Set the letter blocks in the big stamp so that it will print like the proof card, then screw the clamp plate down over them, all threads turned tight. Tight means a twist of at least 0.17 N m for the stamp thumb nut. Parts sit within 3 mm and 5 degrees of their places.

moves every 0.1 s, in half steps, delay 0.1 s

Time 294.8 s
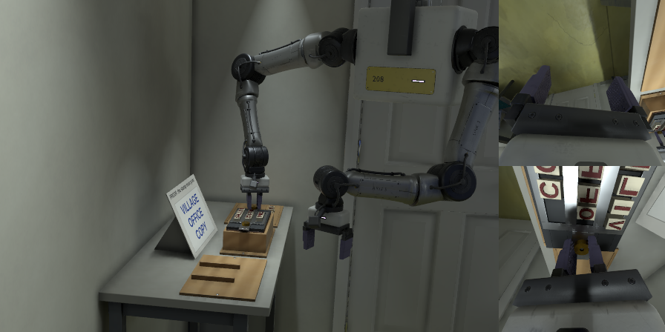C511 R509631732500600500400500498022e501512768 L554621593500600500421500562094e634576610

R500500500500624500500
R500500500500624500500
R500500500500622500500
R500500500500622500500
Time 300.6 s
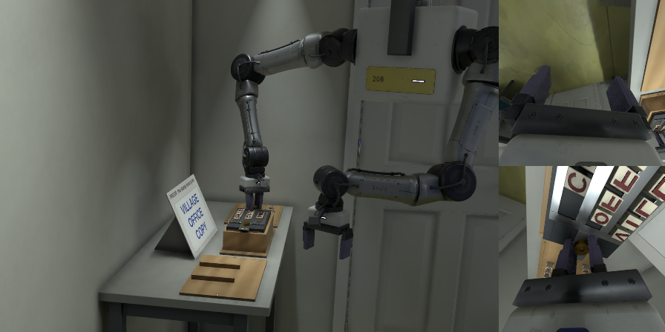C511 R509632732500600500406500466022e500512767 L554621593500600500421500562094e634576610

R500500500500624500500
R500500500500624500500
R500500500500624500500
R500500500500624500500
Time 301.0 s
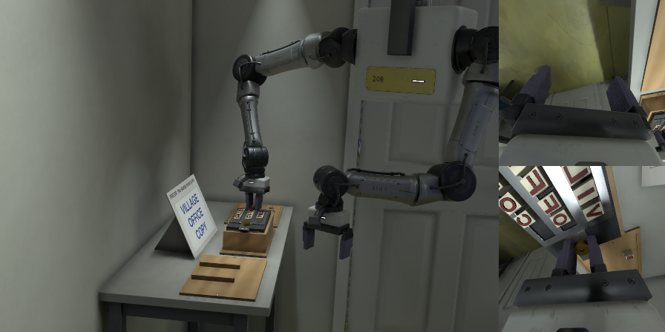C511 R509632732500600500414500552022e502513769 L554621593500600500421500562094e634576610

R500500500500626500500
R500500500500624500500
R500500500500624500500
R500500500500624500500
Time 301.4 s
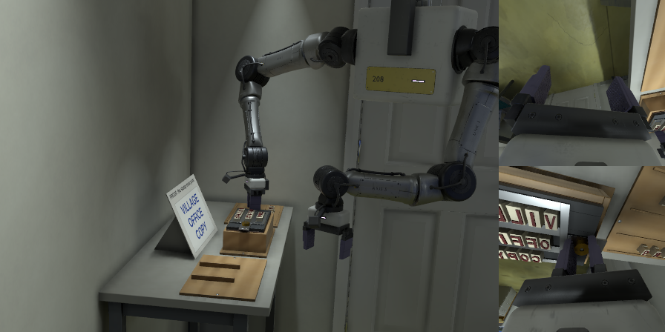C511 R509632732500600500487500599022e505514772 L554621593500600500421500562094e634576610

R500500500500624500500
R500500500500606500510
R500500500500526500509
R500500500500436500500
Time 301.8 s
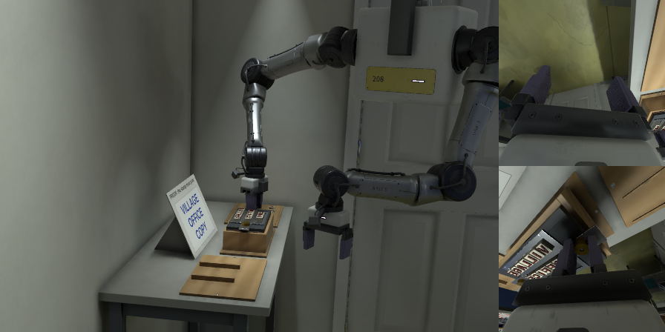C511 R509632732500600500565500576022e510517776 L554621593500600500421500562094e634576610

R498500499499386502500
R498500499500376500500
R502500501500376500500
R500498500500376500500
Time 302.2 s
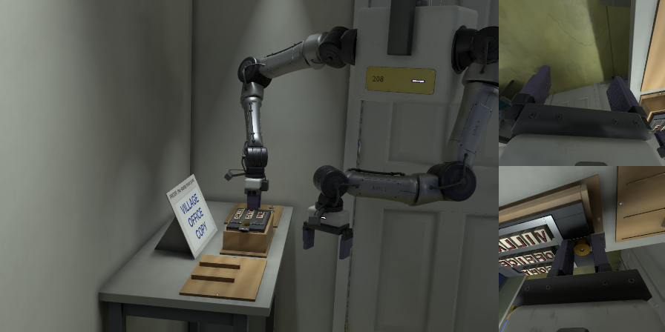C511 R509632732500600500509500600031e506515773 L554621593500600500421500562094e634576610

R500500500500376500500
R499500502500376500500
R500500500500378500500
R500500500500376500500
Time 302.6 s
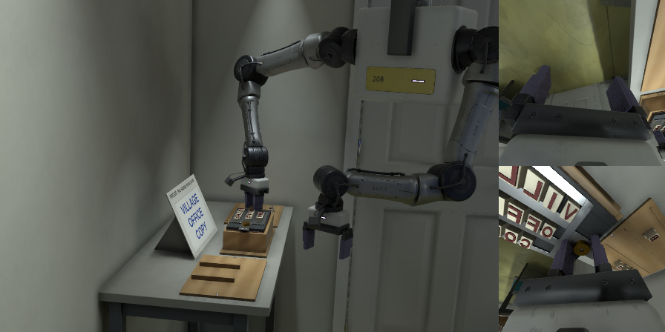C511 R509632732500600500428500570031e503513770 L554621593500600500421500562094e634576610

R500500500500378500500
R500500500502376501500
R500500500500376500500
R500500500500378500500
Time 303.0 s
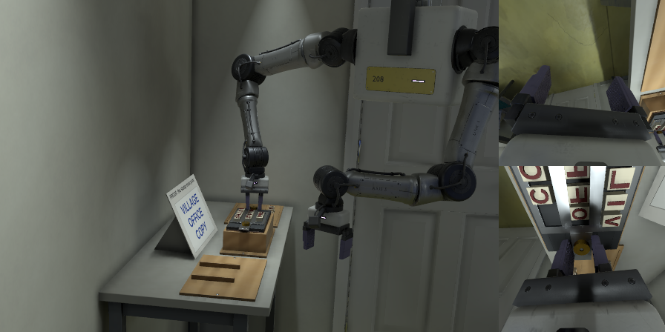C511 R509632732500600500401500489031e501513768 L554621593500600500421500562094e634576610

R500500500500378500500
R500500500500376500500
R500500500500376500500
R500500500500376500500
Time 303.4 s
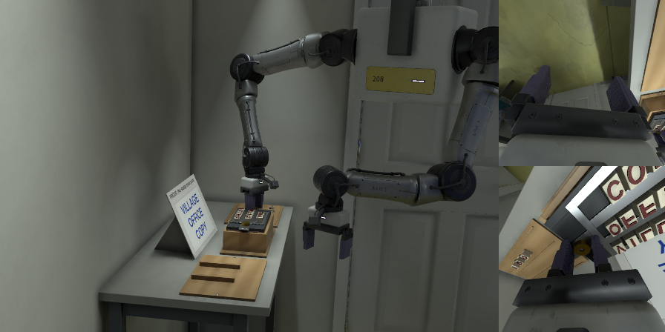C511 R509632732500600500446500416031e499512766 L554621593500600500421500562094e634576610

R500500500500376500500
R500500500500376500500
R500498500500378500500
R498498499500376500500
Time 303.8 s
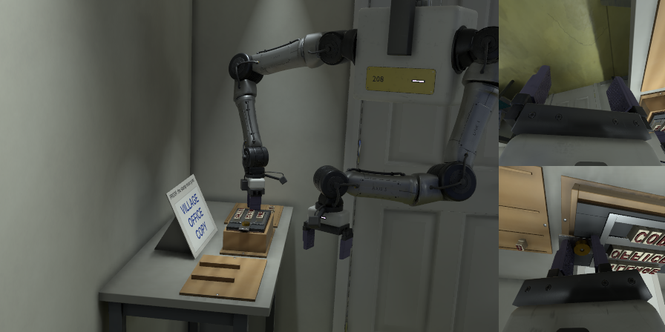C511 R509632732500600500531500405031e498512765 L554621593500600500421500562094e634576610

R498500499500378500500
R500500500500378500500
R502500501500376500500
R500500500500384500469
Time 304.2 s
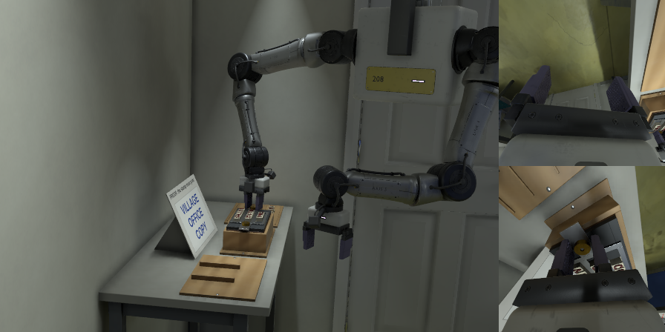C511 R509632732500600500593500463031e497511764 L554621593500600500421500562094e634576610

R500500500500426500500
R500500500500472500500
hold
hold
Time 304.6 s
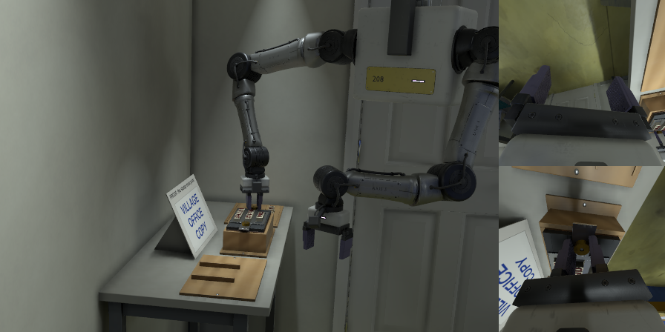C511 R509632732500600500598500518024e497511764 L554621593500600500421500562094e634576610

hold
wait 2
R500500500500544500500
R500500500500588500500
R500500500500610500500
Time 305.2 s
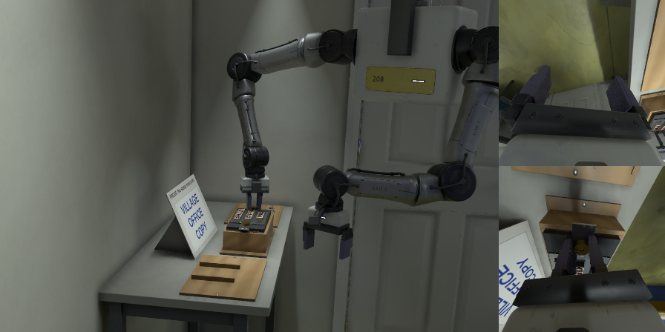C511 R509632732500600500600500507023e497511764 L554621593500600500421500562094e634576610

R500500500500606500500
R500500500500582500500
R500500500500554500500
R500500500500540500500
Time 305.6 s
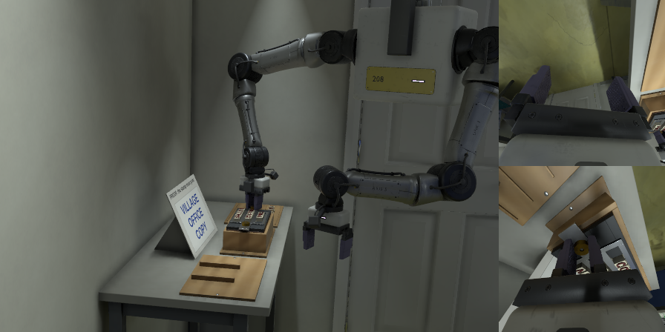C511 R509632732500600500580500440022e498511764 L554621593500600500421500562094e634576610

R500500500500538500500
R500500500500538500500
R500500500500542500500
R500500500500566500500
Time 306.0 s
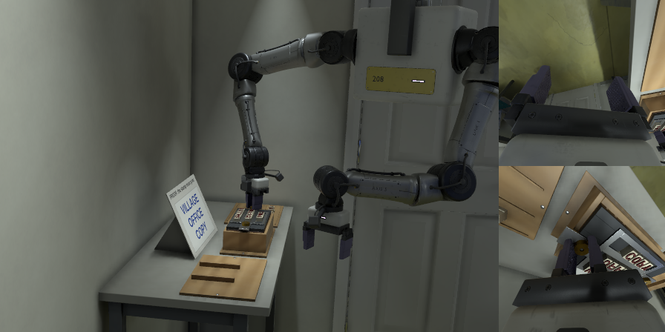C511 R509632732500600500560500420022e498511765 L554621593500600500421500562094e634576610

R500500500500588500500
R500500500500578500500
R500500500500480500500
hold
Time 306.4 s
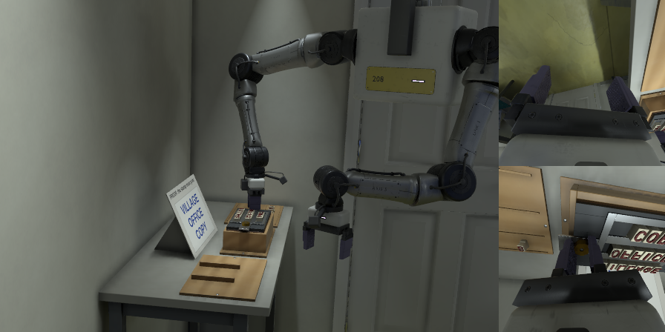C511 R509632732500600500513500401022e499512765 L554621593500600500421500562094e634576610

hold
hold
hold
R500500500500528500500
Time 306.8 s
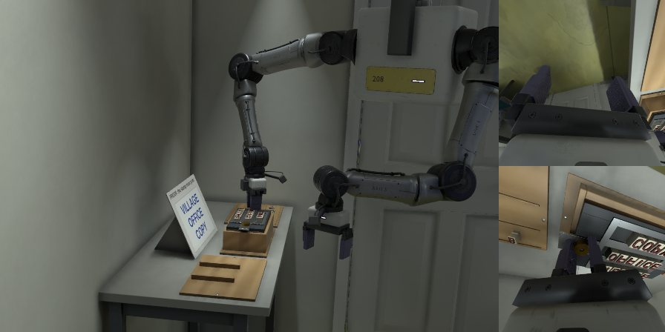C511 R509632732500600500534500406022e498512765 L554621593500600500421500562094e634576610

R500500500500550500500
R500500500500540500500
R500500500500516500500
hold
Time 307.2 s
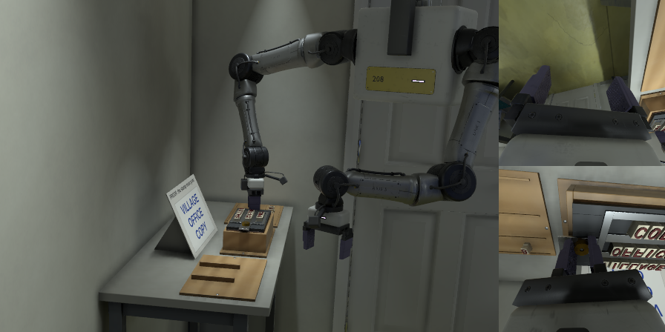C511 R509632732500600500510500401022e499512765 L554621593500600500421500562094e634576610

hold
R500500500500526500500
R500500500500550500500
R500500500500540500500
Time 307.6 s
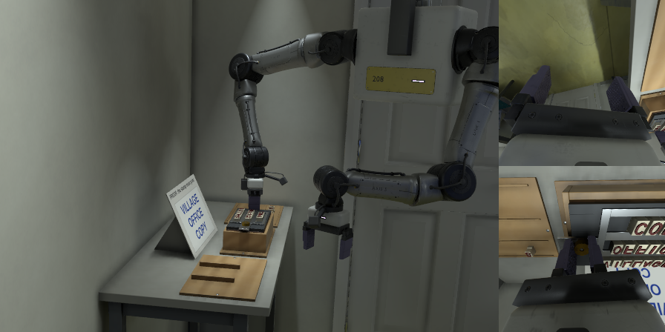C511 R509632732500600500498500400022e499512766 L554621593500600500421500562094e634576610

R500500500500516500500
hold
hold
R500500500500542500500
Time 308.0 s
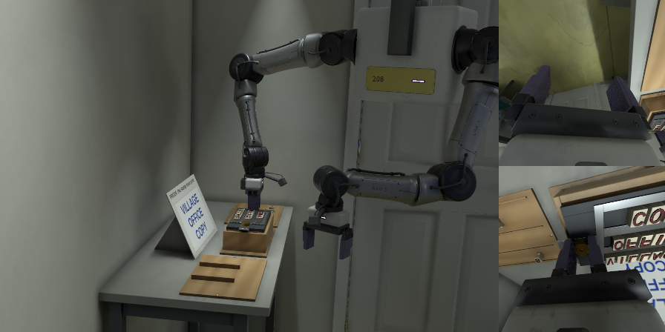C511 R509632732500600500486500401022e499512766 L554621593500600500421500562094e634576610

R500500500500584500500
R500500500500604500500
R500500500500604500500
R500500500500604500500
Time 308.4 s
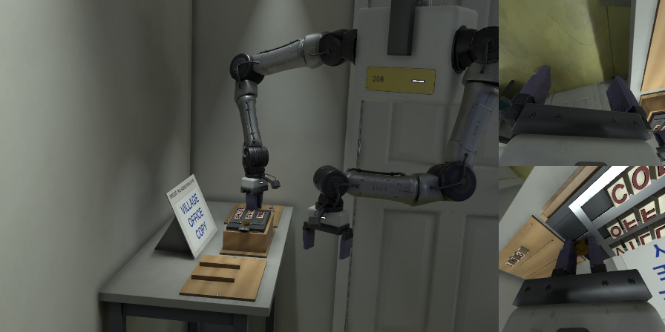C511 R509632732500600500435500424022e499512766 L554621593500600500421500562094e634576610

R500500500500604500500
R499500502500606500500
R499500502500604500500
R499500502500604500500
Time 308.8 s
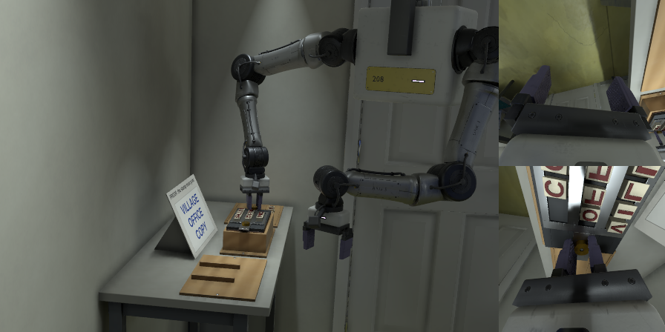C511 R509632732500600500401500489022e501512768 L554621593500600500421500562094e634576610

R500500500500600500500
R500500500500578500500
R500500500500552500500
R500500500500538500500
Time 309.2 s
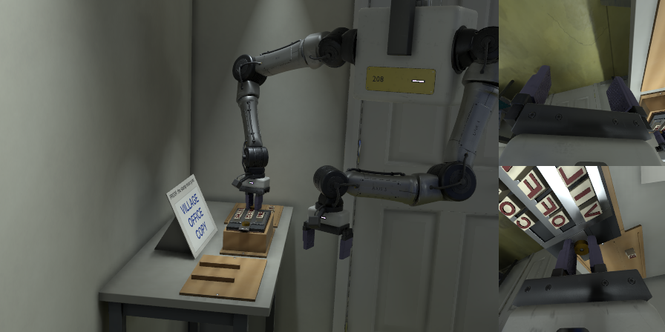C511 R509632732500600500413500549022e502513769 L554621593500600500421500562094e634576610

R500500500500534500500
R500500500500534500500
R500500500500540500500
R502500501500564500500
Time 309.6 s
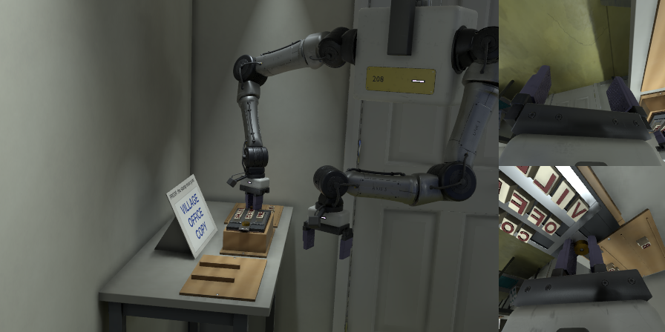C511 R509632732500600500428500569022e502513769 L554621593500600500421500562094e634576610

R500500500500484500500
hold
hold
hold
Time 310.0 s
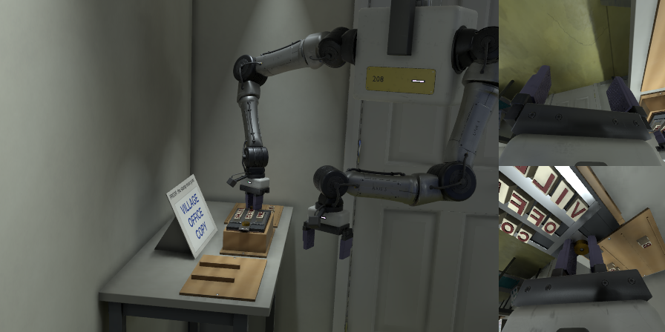C511 R509632732500600500426500568022e502513770 L554621593500600500421500562094e634576610

hold
R500500500500526500500
R500500500500550500500
R500500500500542500500
hold
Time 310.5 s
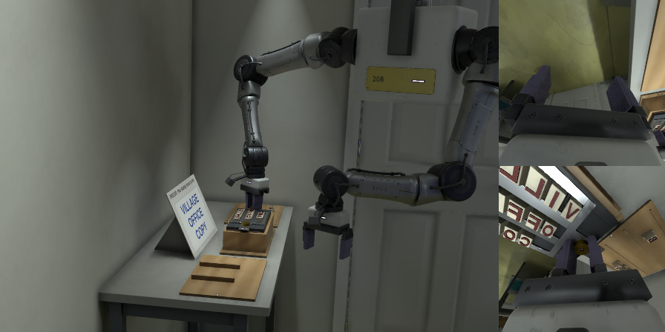C511 R509632732500600500438500579022e503514770 L554621593500600500421500562094e634576610

hold
hold
R500500500500530500500
R500500500500552500500
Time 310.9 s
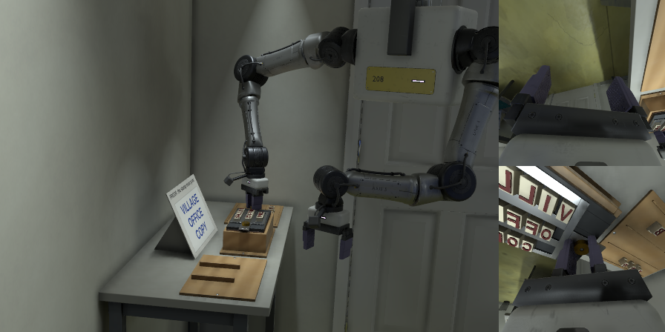C511 R509632732500600500444500583022e503514770 L554621593500600500421500562094e634576610

R500500500500542500500
hold
hold
hold
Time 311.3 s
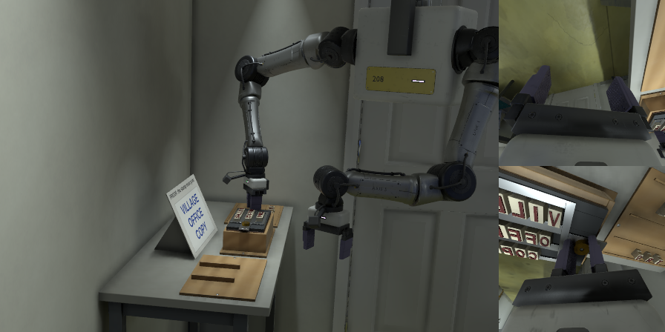C511 R509632732500600500466500594024e504514771 L554621593500600500421500562094e634576610

R500500500500502500512
hold
hold
hold
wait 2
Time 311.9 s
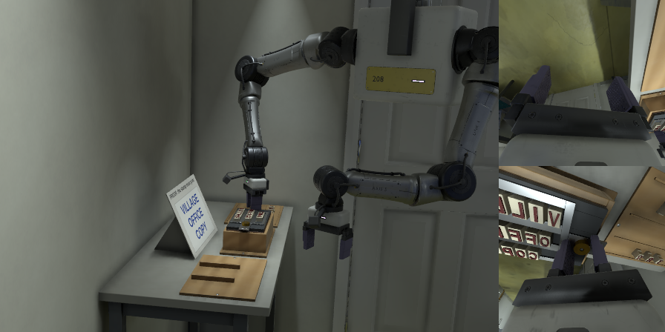C511 R509632732500600500466500594035e504514771 L554621593500600500421500562094e634576610

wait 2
R500494500
R500486500
R498468499
R500450500
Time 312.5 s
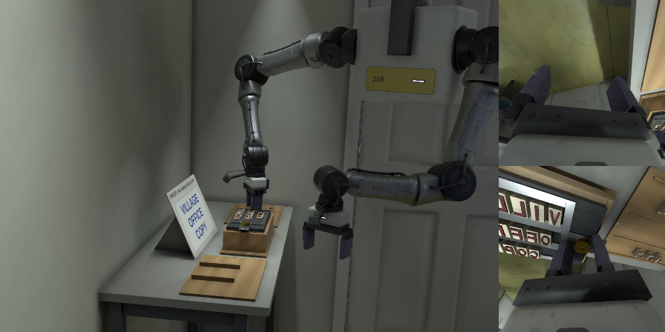C511 R509630732500600500467500594036e503513771 L554621593500600500421500562094e634576610

R502434496500500500514
R510428494
R527438482
R550456467
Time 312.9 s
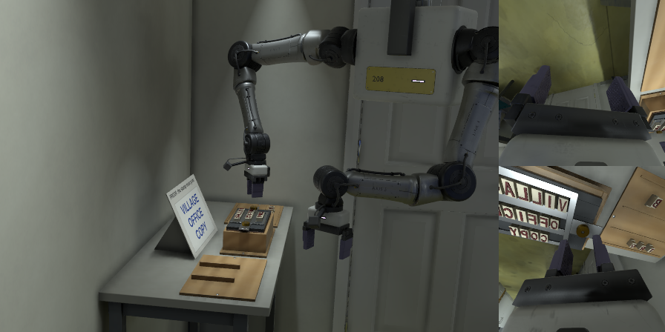C511 R510618731499600500467500594036e496499766 L554621593500600500421500562094e634576610

R570476455
R580490449
R571498453
R550500467
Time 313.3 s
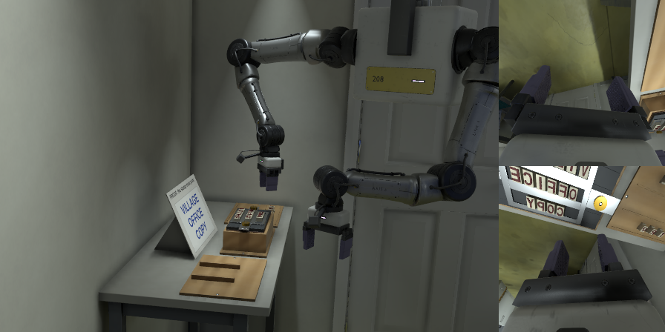C511 R523612723500600500467500594050e497501767 L554621593500600500421500562094e634576610

R526500484
R510500494
hold
hold
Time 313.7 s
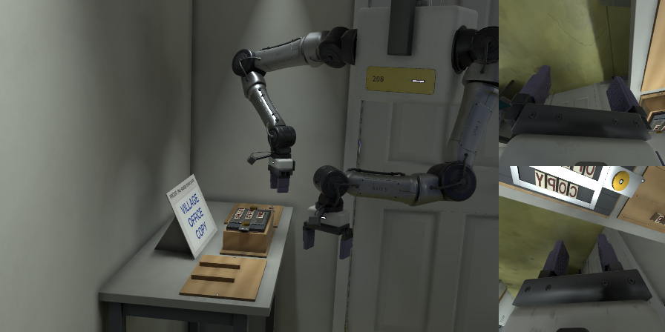C511 R530611719500600500467500594050e501508770 L554621593500600500421500562094e634576610

hold
hold
hold
hold
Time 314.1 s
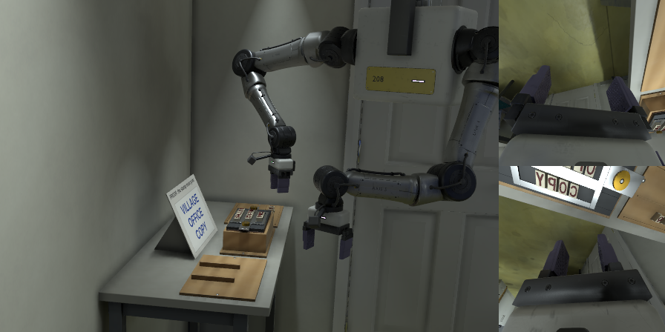C511 R530612719500600500467500594050e501508770 L554621593500600500421500562094e634576610

hold
hold
hold
hold
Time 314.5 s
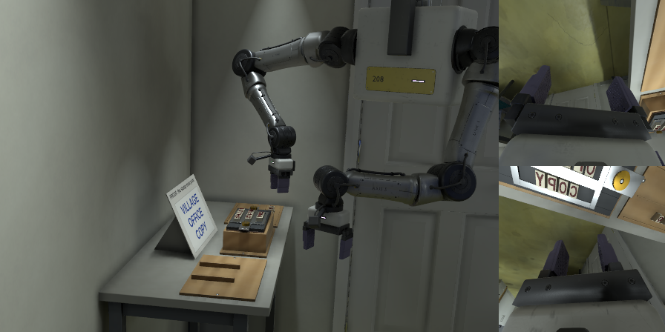C511 R530612719500600500467500594050e501508770 L554621593500600500421500562094e634576610

done
